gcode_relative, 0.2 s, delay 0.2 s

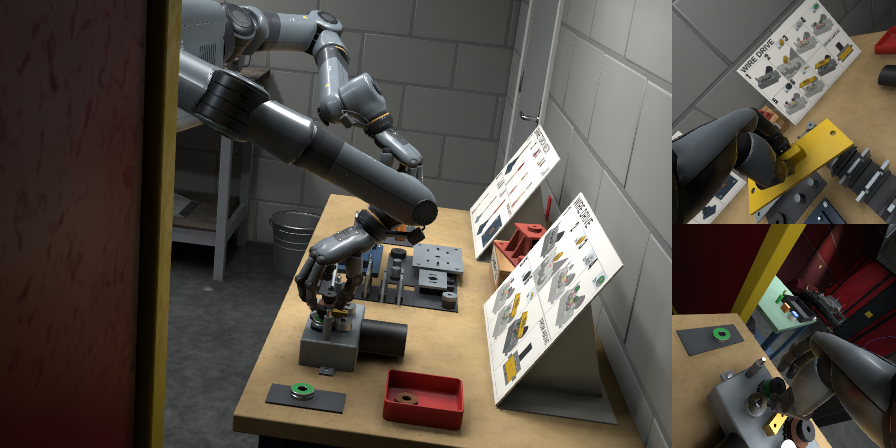R 502 -194 950, -9 -6 -99, -78 -61 11, 33, tips 17 22 123, 26 71 125, 6 71 124, -13 40 66. L 506 192 1044, 0 0 -100, -100 5 0, 7, tips 17 -34 123, 24 -57 125, 6 -57 124, -14 -43 56. Base. Camera 928 -1528 1534, -29 91 -30, 94 33 10

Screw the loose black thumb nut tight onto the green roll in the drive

T1 G91 G1 X-0.7 Y0.0 Z0.0 A0.0 B0.0 C24.4 S32.8
T2 G91 G1 X0.0 Y0.0 Z0.0 A0.0 B0.0 C0.0 S0.0
